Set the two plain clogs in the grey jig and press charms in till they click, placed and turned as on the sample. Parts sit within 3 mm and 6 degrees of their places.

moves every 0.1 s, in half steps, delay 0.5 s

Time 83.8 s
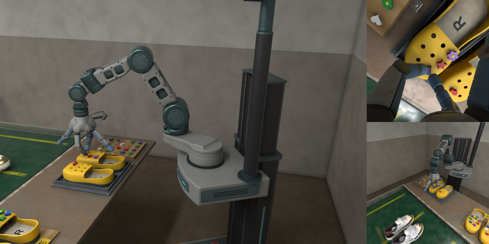C522 R392664566500600500476500403005t500488658i624500638m500513658r376500638e456565570

R500512500i495500504r504500504
R500514500i494500505r505500504
R500518500t500505497i494500505m500492496
R500526500t500508495i494500505m500488493r504500503
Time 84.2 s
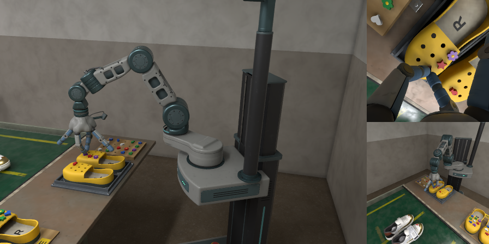C522 R392664566500600500476500403000t500493658i624500638m500509658r376500638e456565570

R500528500t500509495i493500505m500486492r507500505
Ri493500505r507500505
Ri493500505r507500505
Ri493500505r507500505
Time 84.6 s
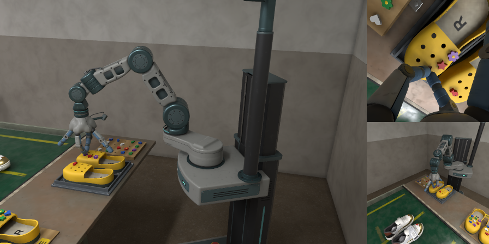C522 R392665566500600500476500403000t500494658i620500642m500509658r380500642e456566570

Ri493500504r507500505
R500516500i496500502r507500504
R500498500r507500504
R502484518501498498500t500506496i501500499m500489494r503500501
